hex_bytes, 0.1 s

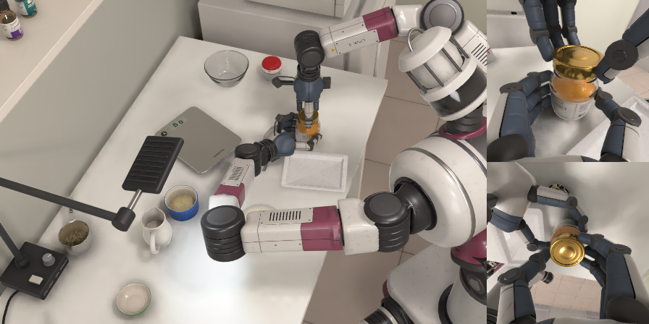R 93 1273 1199, 0 100 0, 4 0 100, 52, tips 0 -36 144, 23 24 146, 0 33 146, -23 26 147. L 82 1337 1198, 68 28 68, 71 0 -70, 61, tips 0 47 145, 23 -31 147, 0 -31 147, -23 -32 147. Camera 1379, -5 77 63, 100 7 0

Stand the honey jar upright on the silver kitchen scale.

7FA8027FB7FB7FFA87B43800800800800800800800800800800800800800800800800800800A23800800800800800800800800800800800800
